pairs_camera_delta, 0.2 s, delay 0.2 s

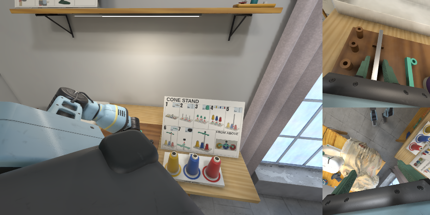R 381 114 81, 0 82 57, -61 -45 65, 110. L -299 198 797, -74 50 46, 14 -55 82, 33. Base. Head 53 34. Camera 638, 0 -83 -56

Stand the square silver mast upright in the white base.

R: position x=+0 y=+0 z=+0 | L: position x=+0 y=+0 z=+0 rotation rx=+0.0 ry=+0.3 rz=-0.4 grip=-33 | base forward=+0 left=+0 turn_left=+0.0
